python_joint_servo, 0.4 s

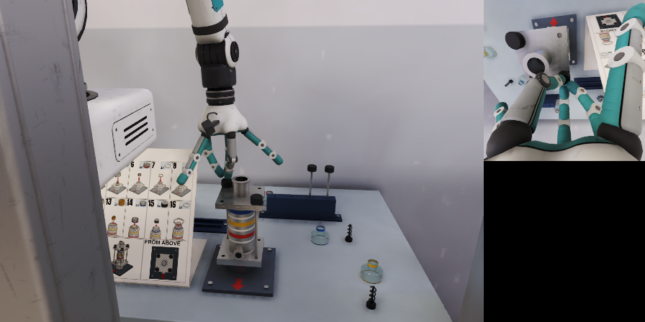R joints 23 30 128 -10 24 -44, 415 -166 229, -6 -5 -100, 86 50 -7, 6, tips 0 -11 147, 108 -35 133, 7 9 147, -7 9 147, -113 -37 129. Torso joints 937. Base. Camera -326 -287 520, 94 11 -34, 11 -99 -1
arm.servo_j([0.394, 0.523, 2.232, -0.171, 0.421, -0.761])
arm.gripper.move(0.006)
arm.move_thumb(0.000, -0.011, 0.147)
arm.move_index(0.108, -0.035, 0.133)
arm.move_middle(0.007, 0.009, 0.147)
arm.move_ring(-0.007, 0.009, 0.147)
arm.move_little(-0.113, -0.037, 0.129)
torso.move(0.937)
base.move(0.000, 0.000, 0.000)

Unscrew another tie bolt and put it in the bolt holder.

arm.servo_j([0.389, 0.541, 2.228, -0.191, 0.408, -0.054])
arm.gripper.move(0.005)
arm.move_index(0.113, -0.036, 0.129)
arm.move_middle(0.006, 0.009, 0.146)
arm.move_ring(-0.006, 0.009, 0.146)
arm.move_little(-0.113, -0.036, 0.129)
